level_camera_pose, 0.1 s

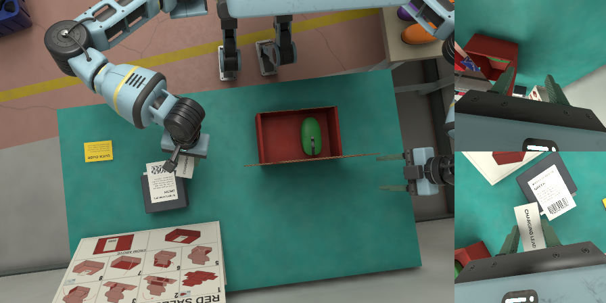R -100 930 38, -8 92 -39, -99 -1 16, 44. L 423 906 3, -55 83 -4, 9 1 -100, 64. Base. Camera 1869, 1 100 7, 100 -1 0
R475733259492592461401499516044 L606726251445583496509501400064 B500500500

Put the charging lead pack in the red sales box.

R488733265495592462401499511042
